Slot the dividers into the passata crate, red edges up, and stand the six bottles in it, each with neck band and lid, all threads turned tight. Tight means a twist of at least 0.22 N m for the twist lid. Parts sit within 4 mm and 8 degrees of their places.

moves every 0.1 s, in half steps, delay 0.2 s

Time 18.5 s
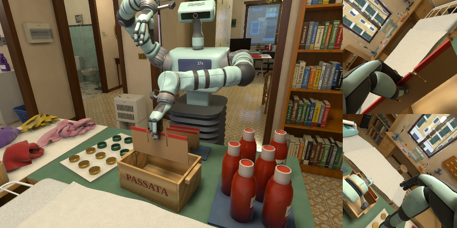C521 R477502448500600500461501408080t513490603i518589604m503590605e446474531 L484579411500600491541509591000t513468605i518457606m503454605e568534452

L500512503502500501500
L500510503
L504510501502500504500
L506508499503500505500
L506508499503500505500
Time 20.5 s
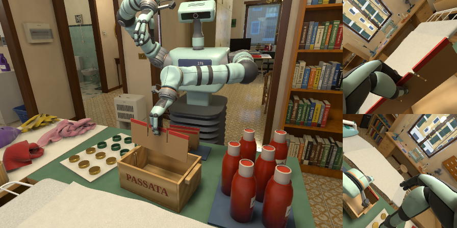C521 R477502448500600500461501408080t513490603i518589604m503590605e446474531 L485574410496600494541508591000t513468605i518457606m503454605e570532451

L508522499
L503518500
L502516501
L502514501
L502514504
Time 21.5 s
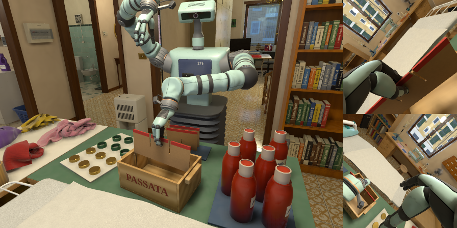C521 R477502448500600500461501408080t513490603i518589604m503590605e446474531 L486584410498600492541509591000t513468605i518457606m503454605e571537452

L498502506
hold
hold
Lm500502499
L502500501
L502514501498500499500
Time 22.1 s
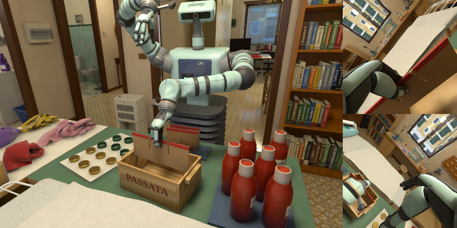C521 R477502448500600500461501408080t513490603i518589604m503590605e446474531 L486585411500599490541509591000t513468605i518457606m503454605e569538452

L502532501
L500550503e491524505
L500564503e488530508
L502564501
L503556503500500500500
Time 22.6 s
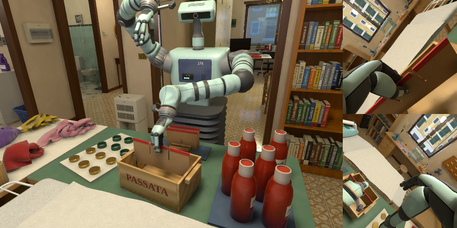C521 R477502448500600500461501408080t513490603i518589604m503590605e446474531 L485593410501599489541509591000t513468605i518457606m503454605e568541453

L502542504
L502526501
L500512503
hold
hold
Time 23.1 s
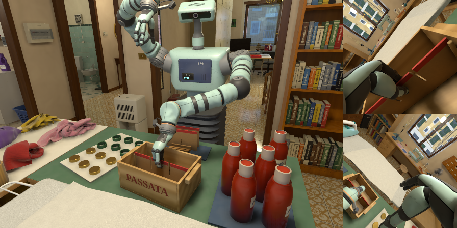C521 R477502448500600500461501408080t513490603i518589604m503590605e446474531 L486607410501599489541509591000t513468605i518457606m503454605e566549455

hold
L502498501t501496498i499503499
L502496501t500499500i500501500m500501500
Lt500501500i500499500m500499500
Lt500501500i500499500m500498500
Lt500502500i500498500m500497500
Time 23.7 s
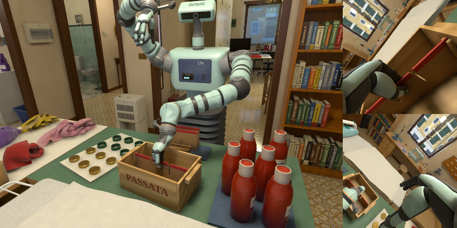C521 R477502448500600500461501408080t513490603i518589604m503590605e446474531 L486607410501599489541509591001t512469605i518456606m503454605e566549455

L502492501t500502500i501494501m500497500
L503478503t500505500i501489501m500494500
L502462504t501508500i500486499m500493500
L501456508t501505500i500488499
L504458514500500497500t500503500
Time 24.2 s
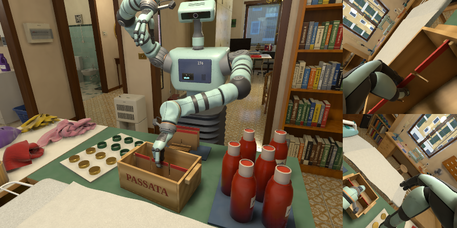C521 R477502448500600500461501408080t513490603i518589604m503590605e446474531 L486605410501599489541509591010t512473605i518453607m503449605e566548455

L510466537498500493500i500497499
L516474565498498490500e508478494
L522482589499498486500i500501500e504478495
L525488607500498482500e496484499
L527492614498496480500e486484501
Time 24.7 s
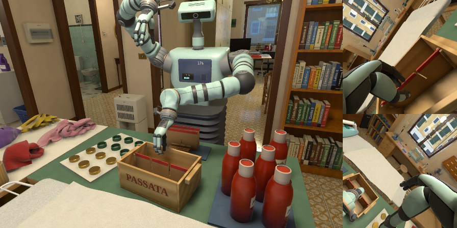C521 R477502448500600500461501408080t513490603i518589604m503590605e446474531 L488596421507599488541509591020t512477605i518444605m503445605e569542453

L528494617498496480500e472482505
L528494617498496480500e461474509
L528494617498496480500
L527494614498496480500
L525494607498498480500
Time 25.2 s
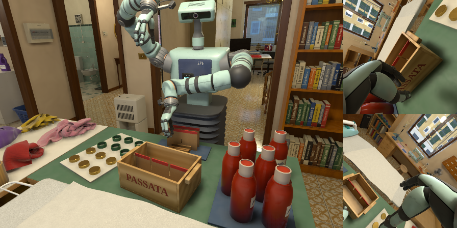C521 R477502448500600500461501408080t513490603i518589604m503590605e446474531 L496595452523596486539504592020t512477605i518444605m503445605e565536453

L521496588498498483500
L517500567500496487500
L511506540501498493500
L506510518
L505506507
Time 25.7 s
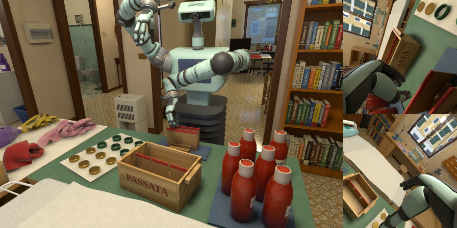C521 R477502449500600500461501408080t513490603i518589604m503590605e446474531 L502594475537592484538501593020t512477605i518444605m503445605e550525460

L503502503501498498500e501512498
hold
hold
L500510503500502500500
L500524503
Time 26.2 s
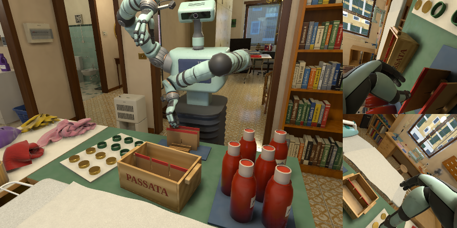C521 R477502448500600500461501408080t513490603i518589604m503590605e446474531 L503596476538591485537500593020t512477605i518444605m503445605e548526461

L503534503
L503536500
L502532501
L503526503e503534500
L502514501
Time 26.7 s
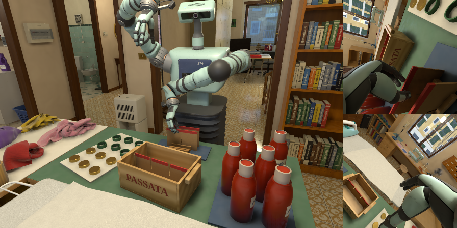C521 R477502448500600500461501408080t513490603i518589604m503590605e446474531 L503604476538591485538500593020t512477605i518444605m503445605e547532461

hold
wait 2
Lt500494500i500505500m500505500
hold
Lt500494500i500505500m500505500
Lt500494500i500505500m500505500
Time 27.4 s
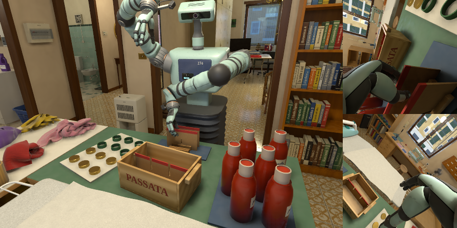C521 R477502448500600500461500408080t513490603i518589604m503590605e446474531 L503607476538591485538500592019t512476605i518445605m503445605e547536461

Lt500494500i500505500m500505500
Lt500494500i500505500m500505500
Lt500494500i500506500m500506500
Lt500497499i499502500m500501500
Lt501493497i499503498m500502498
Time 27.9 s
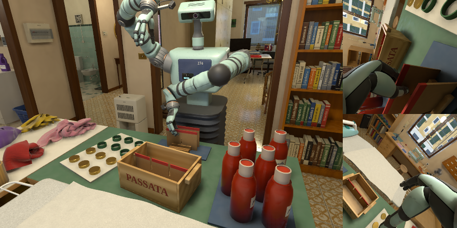C521 R477502448500600500461501408080t513490603i518589604m503590605e446474531 L503607476538591485538500592002t513468605i518453606m503453606e547536461

hold
L503488503t501491497i500505498m501504498
L503470503t501492498
L503460500499504502500
L504460498500508500500
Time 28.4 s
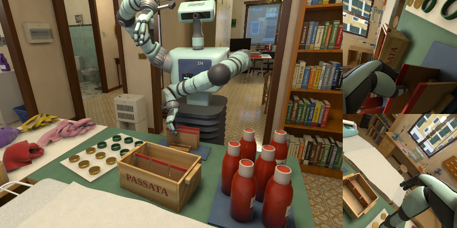C521 R477502448500600500461501408080t513490603i518589604m503590605e446474531 L503607476538591485538500592000t512466605i518454605m503454605e547535461

L506456490500518500500
L511452478500534500500e556498471
L518448466500550500500e593520458
L523442457500564500500
L525438451499572502500
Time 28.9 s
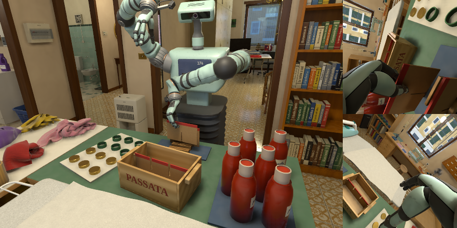C521 R477502449501600500461500408080t513490603i518589604m503590605e446474531 L503595473535591479552500585000t513466605i518455606m504454605e555529457

L526440446499574502500
L516448438497568500500
L501460428497558500500
L488476412497548500500
L475488396499538502500
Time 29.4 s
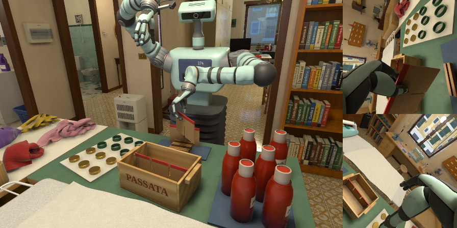C521 R478502448500600500461500408080t513490603i518589604m503590605e446474531 L508580458515592463593500537000t513466605i518455606m504454605e590534449

L467494387499534502500
L465498385500534500500
L468498395499530502500
L472498412499526502500
L478500432497520500500
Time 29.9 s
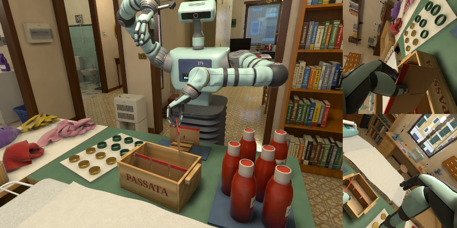C521 R477502448500600500461500408080t513490603i518589604m503590605e446474531 L501577429499591460600500499000t513466605i518455606m504455605e597536450

L483498455499514502500
L489498475500508500500
L496498492
hold
hold
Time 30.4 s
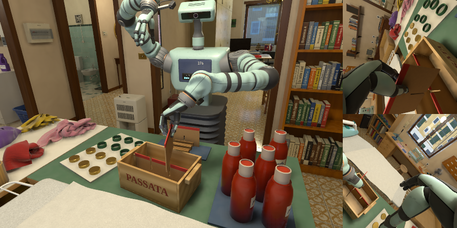C521 R477502448500600500461500408080t513490603i518589604m503590605e446474531 L495577411492591460599501483000t513466605i518455606m504455605e589538450

hold
hold
L499498504
hold
hold
hold
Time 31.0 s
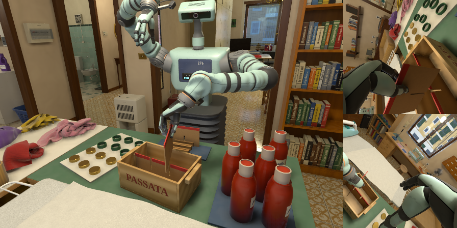C521 R477502448500600500461501408080t513490603i518589604m503590605e446474531 L495577411492591460599501483000t513466605i518455606m504455605e589538450

L501508506499504502500
L502518507497506503500
L503516505497508503500
L505512504499510502500
L506510502500514500500
L504506501500516500500
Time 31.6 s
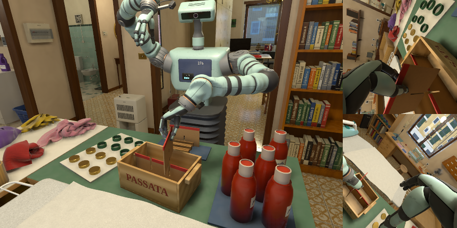C521 R477502448500600500461501408080t513490603i518589604m503590605e446474531 L495580412489591459598503479000t513466605i518455606m504455605e590541450

L503506503500516500500
L503508503500516500500
L504510501500514500500
L504512501500510500500
L502506501500506500500
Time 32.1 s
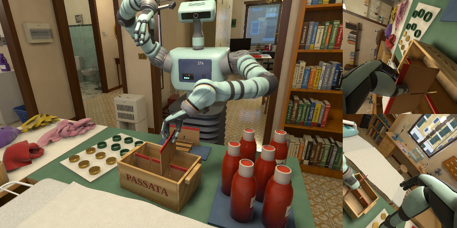C521 R477502448500600500461501408080t513490603i518589604m503590605e446474531 L496584412483591461594503465000t513466605i518455606m504455605e590545450

hold
hold
hold
hold
L503510503499508502500
L504522501499514502500
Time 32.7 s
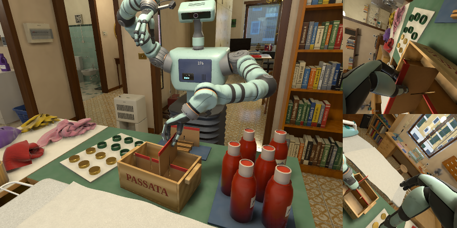C521 R477502448500600500461500408080t513490603i518589604m503590605e446474531 L497586411481591462592503460000t513466605i518455606m504455605e589546451

L504526498500516500500
L504526501500516500500
L503524503500512500500
L503524503500506500500
L502526501500502500500
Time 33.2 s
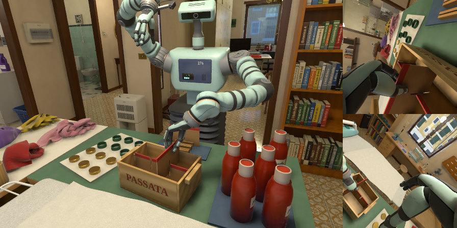C521 R477502448500600500461501408080t513490603i518589604m503590605e446474531 L497592411475590465586503448000t513466605i518455606m504455605e588551452

L500530503
L500540503
L500544503
L500538503
L500526503
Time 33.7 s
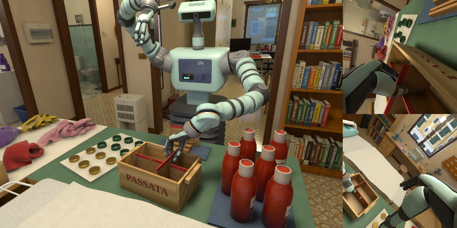C521 R477502448500600500461500408080t513490603i518589604m503590605e446474531 L498602411475591466585503447000t513466605i518455606m504455605e586556453

L500512503
hold
hold
hold
Lt501494498i499503499m500503499
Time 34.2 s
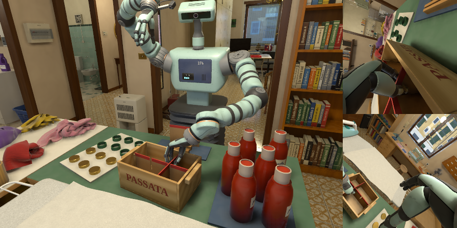C521 R477502448500600500461500408080t513490603i518589604m503590605e446474531 L497608411475591466585503447000t513466605i518455606m504455605e585560455

L500496503t500498500i500501500m500501500
Lt500501500i500499500m500499500
L502496501t500501500i500499500m500499500
Lt500502500i500498500m500498500
L500492503t500502500i500497500m500497500
L500476503t500506500i500495500m500494500
L500460503t500509499i500492499m500491499e503476490
L501450508500498500500m500494499
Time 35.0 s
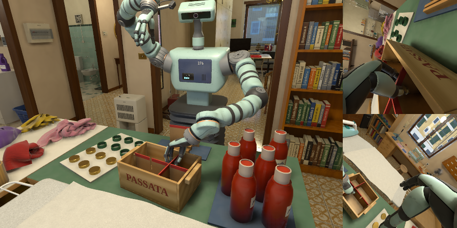C521 R477502448500600500461501408080t513490603i518589604m503590605e446474531 L498607411475591466585503447004t512469605i518452606m504452606e585560455

L504444517500492500500i500496500
L510452537498480499500
L515466560500466497500
L520482582501454498500
L523492597503448500500
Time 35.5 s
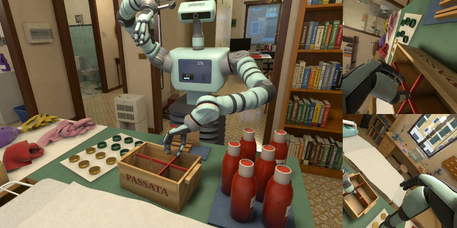C521 R477502448500600500461501408080t513490603i518589604m503590605e446474531 L499595415478590463589502454020t512477604i518445605m504445605e592552452

L522496604503444500500
L522498602503442500500
L522498599503442500500
L522498599503442500500
L523496597501442498500t500499500
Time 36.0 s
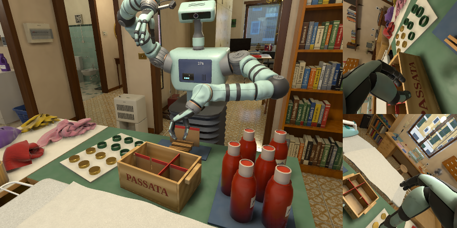C521 R478502448500600500461501408080t513490603i518589604m503590605e446475531 L506593440499591458600502501020t512477604i518445606m504445605e602549452

L521496596501440498500
L510498594503438497500
L495498590503436497500e368480505
L481496583503436497500e341396506
L473496573501436496500e332342524
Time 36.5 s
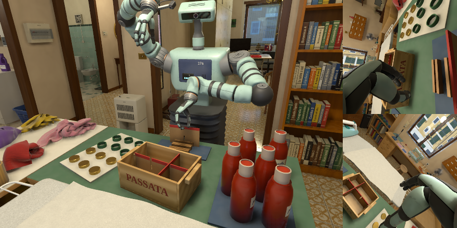C521 R478502448500600500461501408080t513490603i518589604m503590605e446475531 L512593466521592466583501555020t513477604i518445606m504445605e585556453

L478498560499442494500e357354547
L484500547500454497500e396396556
L491504529501472498500e445446538
L497508513503486500500e479484516
L502506504e493500505
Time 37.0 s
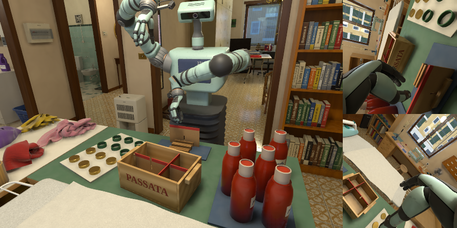C521 R477502449501600500461501408080t513490603i518589604m503590605e446474531 L507594484536591482544501590020t513477604i518445606m504445605e547524462

hold
hold
hold
L500510503
L502526501
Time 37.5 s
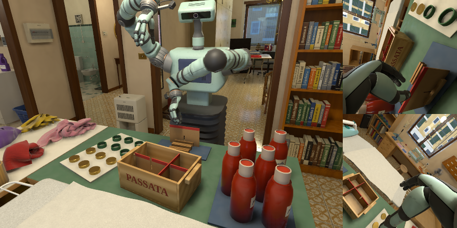C521 R477502448500600500461501408080t513490603i518589604m503590605e446474531 L507596486538591485538500592020t513477604i518445606m504445605e543522465

L503534503
L502538501499500502500
L503536500e497536500
L503526503e503534497
L502512501500500500500
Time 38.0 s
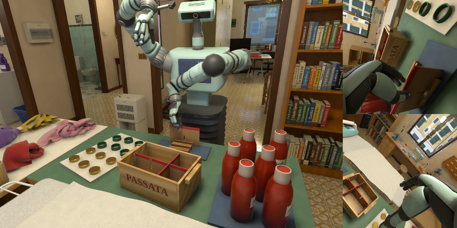C521 R477502448500600500461500408080t513490603i518589604m503590605e446474531 L506603486538591485538500593020t513477604i518445606m504445605e542528465

L502502501
hold
hold
hold
hold
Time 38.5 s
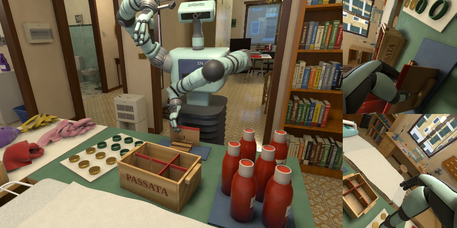C521 R477502448500600500461500408080t513490603i518589604m503590605e446475531 L507607486538591485538500593020t513477604i518445606m504445605e542532465

L503496500
hold
L503498500
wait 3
Lt500495500i500506500m500504500
hold
Li500506499m500504500
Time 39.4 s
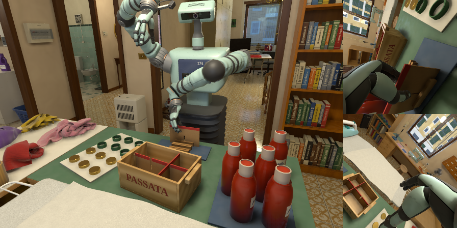C521 R477502448500600500461501408080t513490603i518589604m503590605e446475531 L507607485538591485538500593019t513477604i518445606m504445605e542532465

Lt500496500i500506499m500504500
Lt500496500i500505500m500504500
Lt500496500m500504500
Lt500496500i500504500m500504500
Lt500496500i500504500m500504500
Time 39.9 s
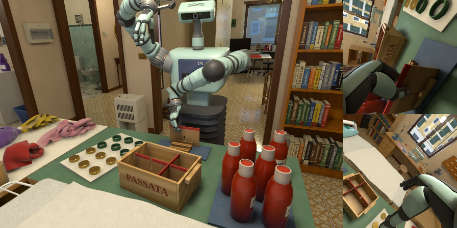C521 R477502448500600500461501408080t513490603i518589604m503590605e446475531 L507607485538591485538500593005t513470604i518454605m504451605e542532465

Lt500500499i500501500m500504500
Lt500499499i499502499
Lt500494498i499505498m500500499
Lt501491498m500500499
L502486501i500502499
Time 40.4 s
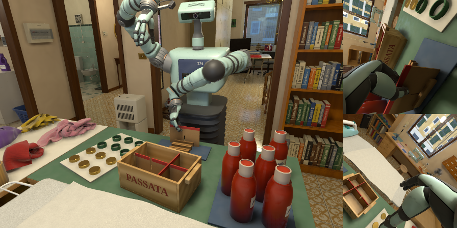C521 R477502448500600500461501408080t513490603i518589604m503590605e446475531 L507607486538591485538500593001t512470605i518457606m504456605e542532465

L502470501t501492498
L502460501500502500500
L498458499500508500500
L496456489500520500500e528490482
L492454478500534500500e547508469
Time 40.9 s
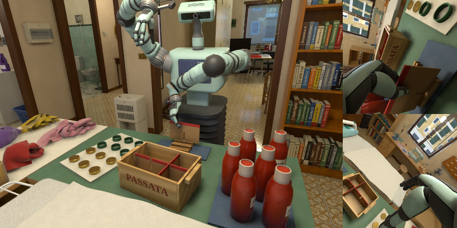C521 R477502448500600500461501408080t513490603i518589604m503590605e446475531 L506601485537591484539500592000t512469605i518458605m504455604e543527465

L487448469500550500500e569524458
L484442460500566500500e594548453
L480438452500572500500
L480440446500574500500
L476448438499570502500
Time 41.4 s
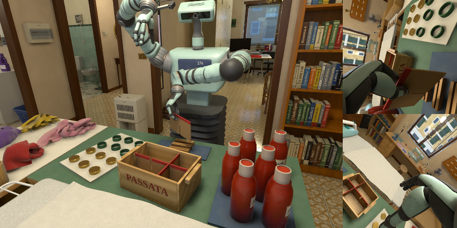C521 R477502448500600500461500408080t513490603i518589604m503590605e446474531 L502587477527592470576499565000t512469605i518458605m504455605e558530456

L469460425497560503500
L462476408499548502500
L455490395499538502500
L452496389499534502500
L453496388499534502500
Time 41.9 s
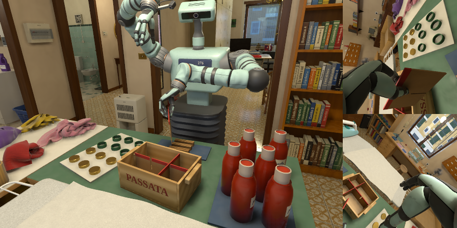C521 R477502448500600500461500408080t513490603i518589604m503590605e446474531 L493577455507592460599499515000t512469605i518458605m504455605e581540450

L456498396500530503500i500500499
L462498411500526503500
L471498432499520504500
L479498454497514503500
L488498474499508502500
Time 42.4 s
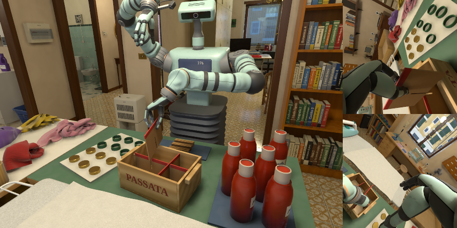C521 R477502448500600500461500408080t513490603i518589604m503590605e446474531 L481577427496592460599499487000t512469605i518458605m504455605e578542451

hold
hold
hold
hold
hold
